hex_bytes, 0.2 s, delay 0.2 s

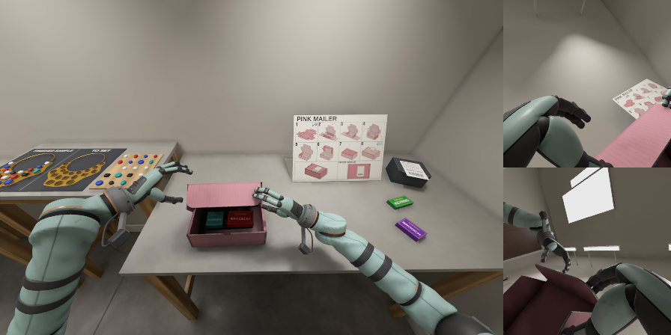R 30 377 317, -84 26 48, -36 -92 -13, 59, tips 13 6 105, 18 76 106, 3 77 106. L -173 303 305, 59 66 47, -25 70 -67, 60, tips 12 -3 105, 18 -76 106, 3 -76 105. Base. Camera 544, 0 62 78, 100 0 0

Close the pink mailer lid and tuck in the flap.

8008008008008008006D18008188007FF7E27FE7FF7EF80090979B8F56837CA5BE407800800800800800800800800800800800800
